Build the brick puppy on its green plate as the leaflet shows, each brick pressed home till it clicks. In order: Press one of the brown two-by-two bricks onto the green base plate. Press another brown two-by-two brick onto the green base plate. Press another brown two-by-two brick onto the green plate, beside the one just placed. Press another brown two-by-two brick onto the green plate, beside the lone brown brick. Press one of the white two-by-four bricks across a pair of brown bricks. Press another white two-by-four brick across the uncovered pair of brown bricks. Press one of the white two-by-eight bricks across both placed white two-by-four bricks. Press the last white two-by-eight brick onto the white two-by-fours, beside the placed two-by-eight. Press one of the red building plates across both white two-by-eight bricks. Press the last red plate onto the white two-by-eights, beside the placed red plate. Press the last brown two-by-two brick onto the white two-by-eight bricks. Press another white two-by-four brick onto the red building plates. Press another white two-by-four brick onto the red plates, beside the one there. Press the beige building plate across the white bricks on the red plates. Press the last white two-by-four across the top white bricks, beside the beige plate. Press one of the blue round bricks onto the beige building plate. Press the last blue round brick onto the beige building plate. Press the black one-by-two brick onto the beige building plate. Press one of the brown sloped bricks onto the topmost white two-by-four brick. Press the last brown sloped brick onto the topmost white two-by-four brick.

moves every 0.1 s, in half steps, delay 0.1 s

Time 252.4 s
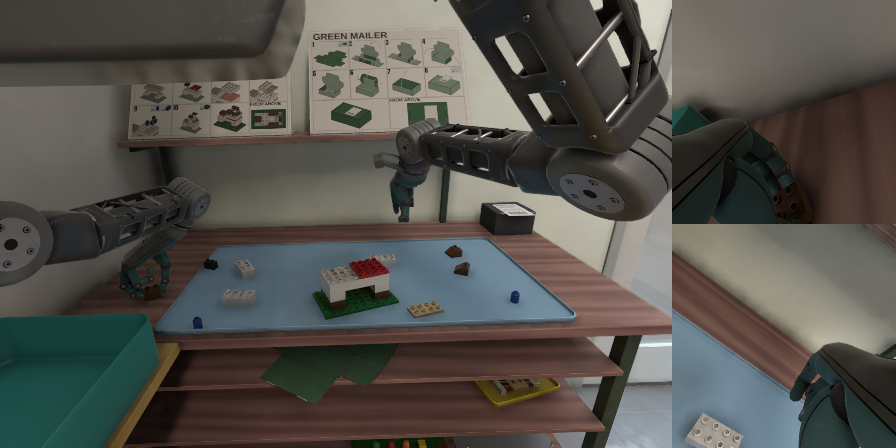C520 R537569445501600500499500600032t516515608i516579608m507544575r490540566e571516336 L394595417499600500586500551027t515475624i524434625m506433625r490460562e396536343

L501468502m500506498r500500497e529500491
L503456501e553498485
L502458499r500499498e556496486
L499472498e536496492
L497488499e514498497
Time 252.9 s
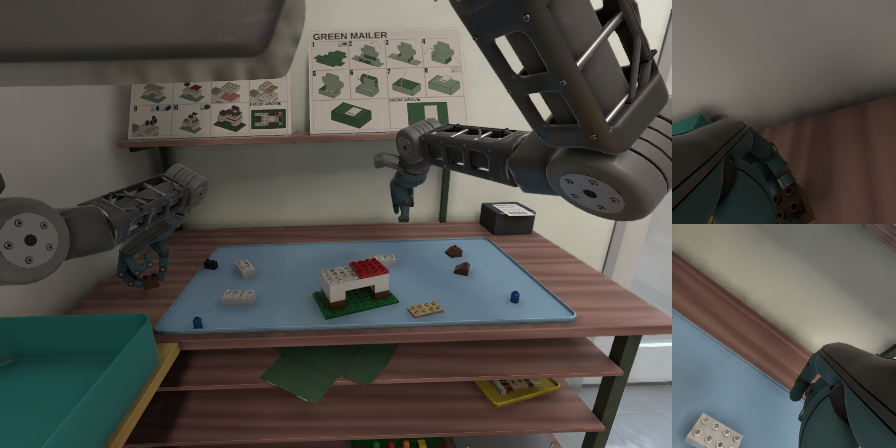C520 R537569445501600500499500600032t516515608i516579608m507544575r490540566e571516336 L395587417500600500586500551027t515475624i524434625m506433625r490459558e405535340

Lr500499498
hold
hold
L501500502500502500500
L506498508500504500500
